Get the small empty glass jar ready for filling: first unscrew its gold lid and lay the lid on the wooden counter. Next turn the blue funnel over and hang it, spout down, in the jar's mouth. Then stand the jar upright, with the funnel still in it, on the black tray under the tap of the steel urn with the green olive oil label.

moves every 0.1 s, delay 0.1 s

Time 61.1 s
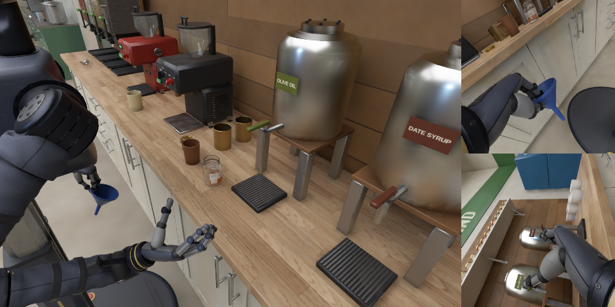C534 R474610355549431554577506437096t515488623i521605625m504607625r487607622l472604603e377605309 L353686466522596480403520488000t516462624i525449625m505449625r490457556l478458551e313583520

R500480500e500481501 L500481500e500481500
R500480500e500481500 L500480500e500481500
R500481500e500481500 L500481500i497516492e500482500
R500483500e501482501 L500482500e500483499
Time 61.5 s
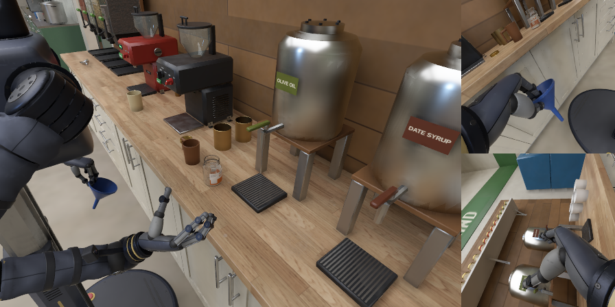C534 R474601355549431554577506437096t515488623i521605625m504607625r487607622l472604603e377597309 L353678466522596480403520488000t515461624i522447626m505449625r490457556l478458551e313574520

R500485499e501482501 L500484500i498518491e502485499
R500487499e502484501 L500487500i500519490e503488499
R500491500e501489501 L500491500e501491499
R500494501e501495501 L500494499i497516492m500515491e500495499
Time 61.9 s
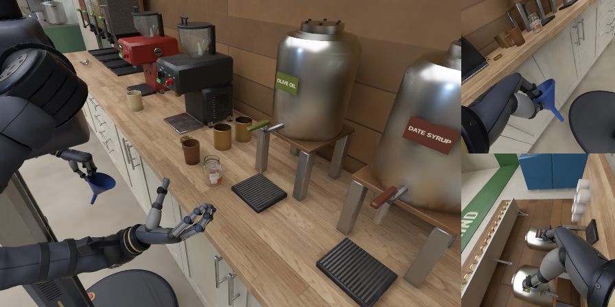C534 R474595355549431554577506437096t515488623i521605625m504607625r487607622l472604603e377589309 L353671466522595480403520488000t514461624i522448625m505450625r490457556l478458551e314567520

R500497500
Lt503468484i497515493
Li496514494
hold
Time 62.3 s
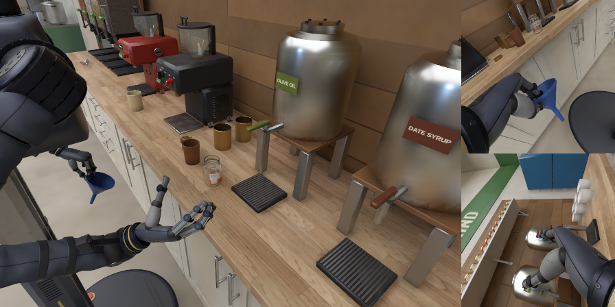C534 R474594355549431554577506437096t515488623i521605625m504607625r487607622l472604603e377588309 L353671466522596480403520488000t515461624i524449625m505449625r490457556l478458551e314566520

hold
Li497516492
hold
hold
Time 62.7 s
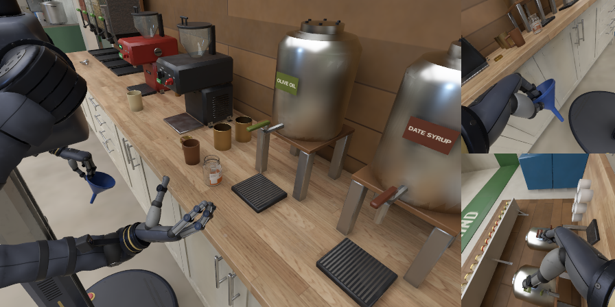C534 R474594355549431554577506437096t515488623i521605625m504607625r487607622l472604603e377588309 L353671466522596480403520488000t514461624i519448625m505449625r490457556l478458551e314566520

Li501520490
hold
hold
Li498516492
